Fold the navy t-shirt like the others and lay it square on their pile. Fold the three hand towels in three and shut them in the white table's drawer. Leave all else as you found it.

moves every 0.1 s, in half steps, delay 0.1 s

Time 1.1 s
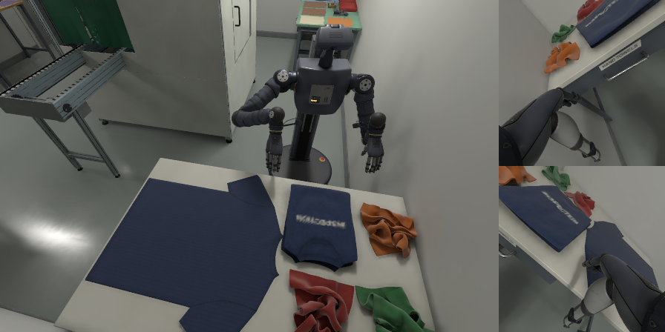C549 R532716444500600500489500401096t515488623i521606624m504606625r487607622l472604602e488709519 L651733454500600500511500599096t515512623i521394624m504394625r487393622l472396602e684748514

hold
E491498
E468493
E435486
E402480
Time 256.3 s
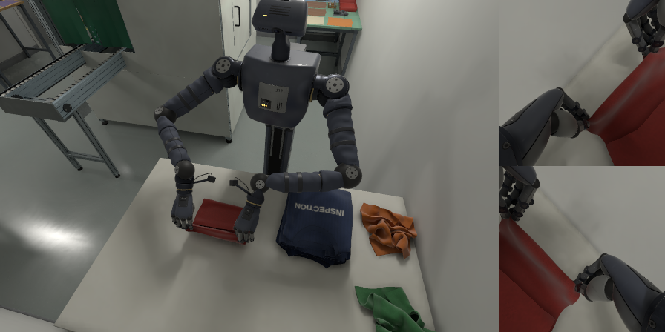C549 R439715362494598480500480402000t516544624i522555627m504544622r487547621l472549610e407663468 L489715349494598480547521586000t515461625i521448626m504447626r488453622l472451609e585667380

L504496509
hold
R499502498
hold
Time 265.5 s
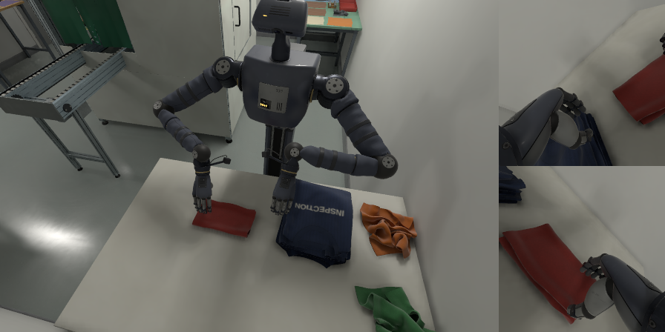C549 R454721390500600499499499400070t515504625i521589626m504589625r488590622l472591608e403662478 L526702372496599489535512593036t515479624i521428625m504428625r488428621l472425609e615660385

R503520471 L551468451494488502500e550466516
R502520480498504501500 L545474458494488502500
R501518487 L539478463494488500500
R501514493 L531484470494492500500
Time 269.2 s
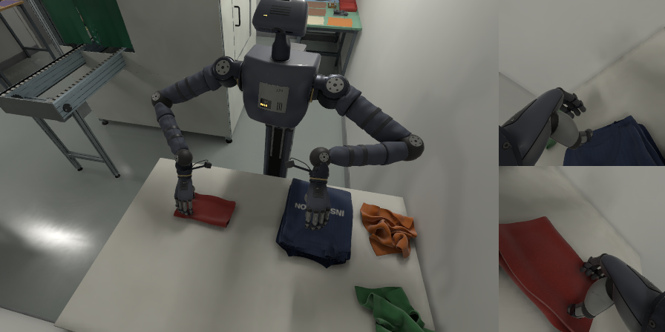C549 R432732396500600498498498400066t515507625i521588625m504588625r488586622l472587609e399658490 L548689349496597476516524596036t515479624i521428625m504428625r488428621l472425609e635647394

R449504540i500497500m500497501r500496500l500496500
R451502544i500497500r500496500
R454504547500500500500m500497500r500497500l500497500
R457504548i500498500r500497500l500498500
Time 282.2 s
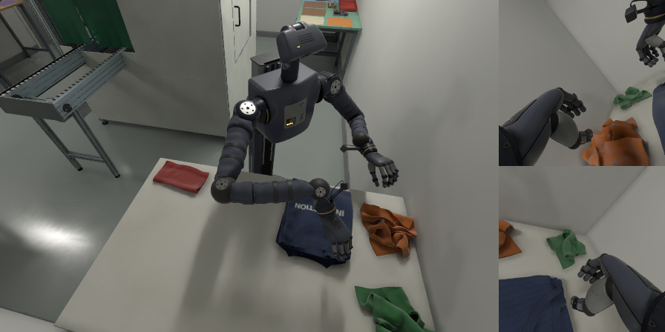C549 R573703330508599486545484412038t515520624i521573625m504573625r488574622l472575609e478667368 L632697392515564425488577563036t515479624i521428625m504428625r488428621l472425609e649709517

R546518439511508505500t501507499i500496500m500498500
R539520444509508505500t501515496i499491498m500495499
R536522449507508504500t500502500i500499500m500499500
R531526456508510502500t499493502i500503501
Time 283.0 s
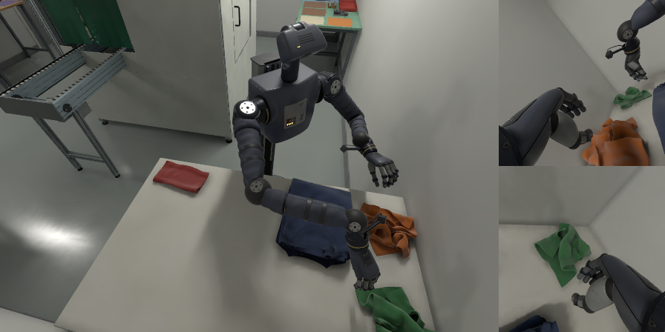C549 R589713309500600499535499406029t515525625i521569626m504569625r488570621l473572609e506669367 L633698392515564425488577563036t515479624i521428625m504428625r488428621l472425609e649709517

R513542478
R513550482
R510550487
R504532493
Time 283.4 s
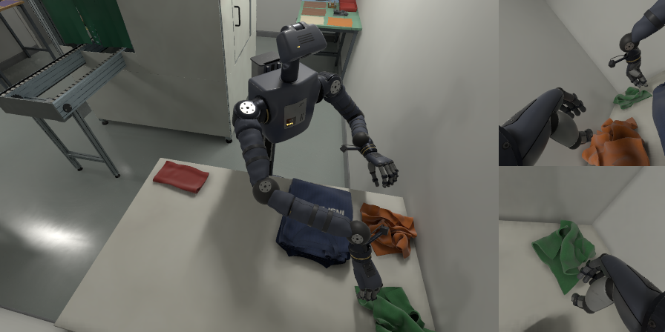C549 R592722304501600499535499406029t515525625i521569626m504569625r488570621l473572609e513671368 L633698392515564425488577563036t515479624i521428625m504428625r488428621l472425609e649709517

hold
hold
hold
hold
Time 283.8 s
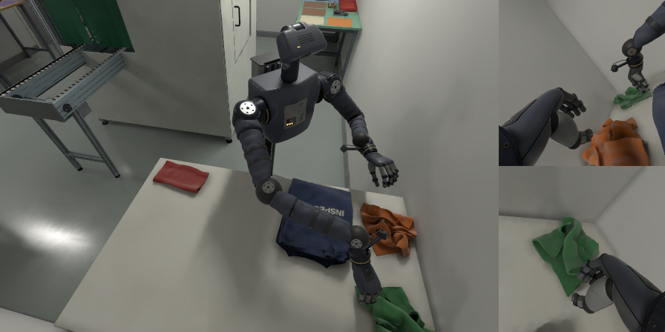C549 R593726303501600499535499406029t515525625i521569626m504569625r488570621l473572609e514672369 L633697392515564425488577563036t515479624i521428625m504428625r488428621l472425609e649709517

hold
R492504505
R488508509
R488510509
R493512508
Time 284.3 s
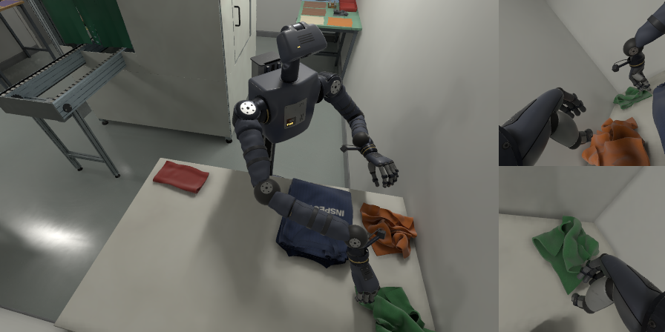C549 R591727304501600498535498406029t515525625i521569626m504569625r488570621l473572609e512673369 L633698392515564425488577563036t515479624i521428625m504428625r488428621l472425609e649709517

R497514505
R499518502
R501518498
R501516498
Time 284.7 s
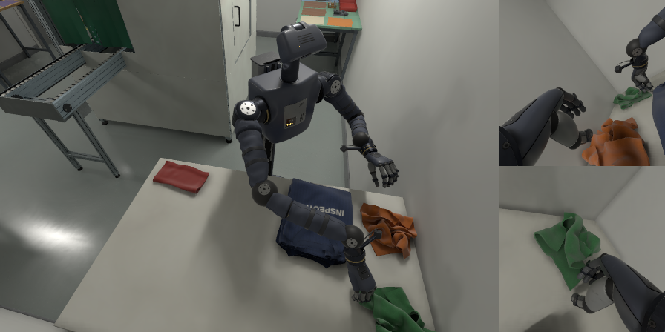C549 R590730305501600499535498406029t515525625i521569626m504569625r488570621l473572609e511675369 L633698392515564425488577563036t515479624i521428625m504428625r488428621l472425609e649709517

R505510496
R507506492
R510502487
R512502484
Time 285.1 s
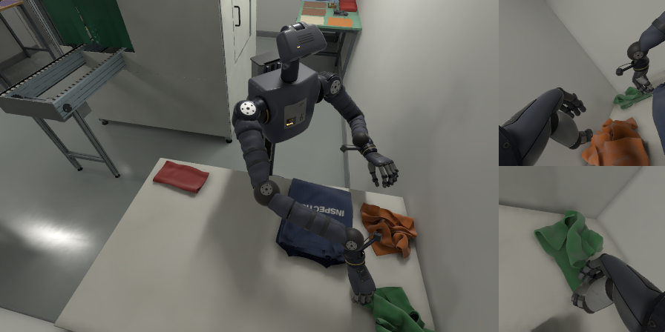C549 R591732304501600499535499406029t515525625i521569626m504569625r488570621l473572609e513676370 L633698392515564425488577563036t515479624i521428625m504428625r488428621l472425609e649709517

R511502486
R509502489
R504504493
R501508498
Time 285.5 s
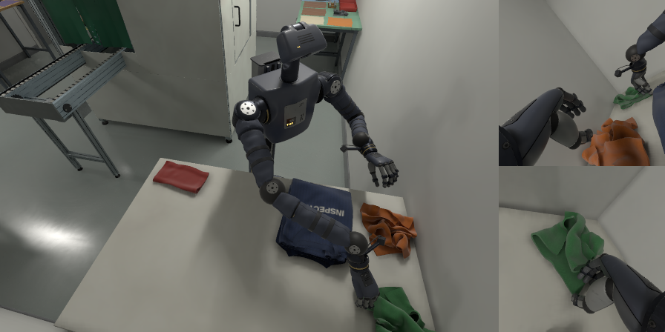C549 R593733301501600499535499406029t515525625i521569626m504569625r488570621l473572609e518675371 L633698392515564425488577563036t515479624i521428625m504428625r488428621l472425609e649709517

hold
hold
hold
R500504500498500499500
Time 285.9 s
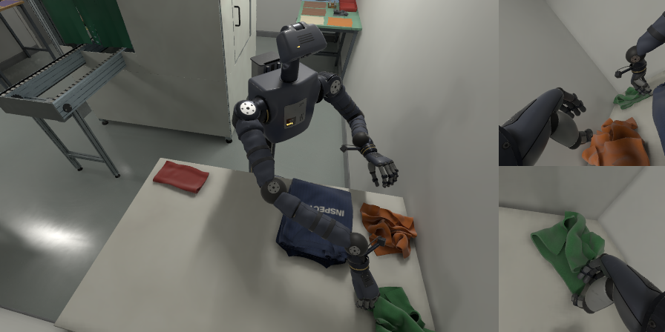C549 R594734301501600498535498406029t515525625i521569626m504569625r488570621l473572609e519675371 L633698392515564425488577563036t515479624i521428625m504428625r488428621l472425609e649709517

hold
R499504502498500499500
hold
Rm500501501 L500500500
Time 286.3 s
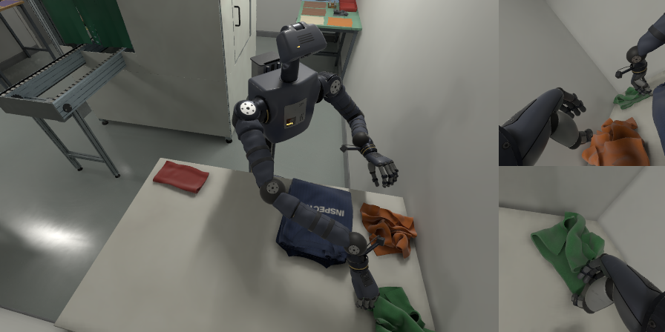C549 R594734301502600497535497406029t515525625i521569626m504569625r488570621l473572609e518676371 L633698392515564425488577563036t515479624i521428625m504428625r488428621l472425609e649709517

hold
Rt500504500i500495500m500497501r500497500l500496500
Rt500505500m500495500r500496500l500495500
Rt500505500i500494500m500494500r500496500
Rt500505500i500494500m500494500r500496500l500495500
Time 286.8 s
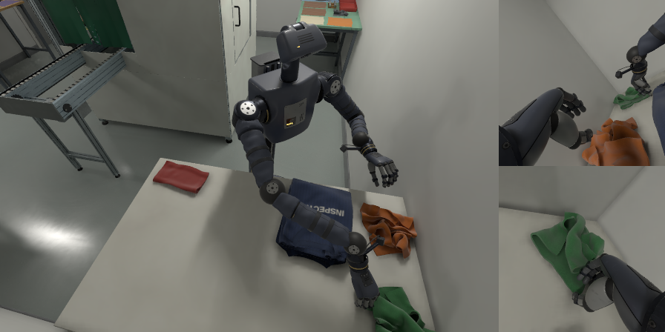C549 R594734301502600497535496406022t515528625i521566626m504565625r488567621l473568609e518676371 L633697392515564425488577563036t515479624i521428625m504428625r488428621l472425609e649709517

Rt500504500i500494500m500495500r500496500l500495500
Rt500505500i500493500m500495500r500496500l500495500
Rt500505500i500493500m500495500r500496500l500495500
Rt500505500i500493499m500495500r500496500l500495500
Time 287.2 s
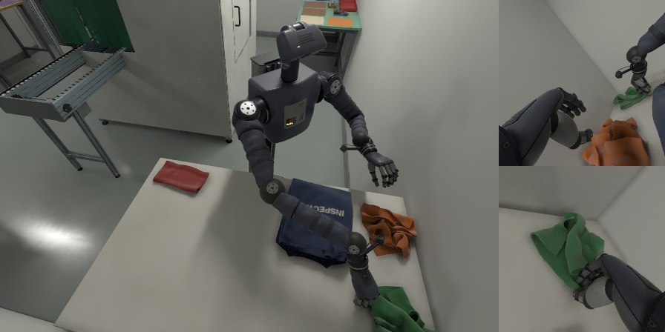C549 R594734301502600497535496406010t515534625i521559626m504559625r488562621l473562609e518676371 L633697392515564425488577563036t515479624i521428625m504428625r488428621l472425609e649709517

Rt500505500i500492499m500494500r500496500l500495500
Rt499506499i500493499m500494499r500496500l500495500
Rt499507499i500493499m500494499r500496500l500495500
Rt499503499i500493498m500493499r500496500l500495500
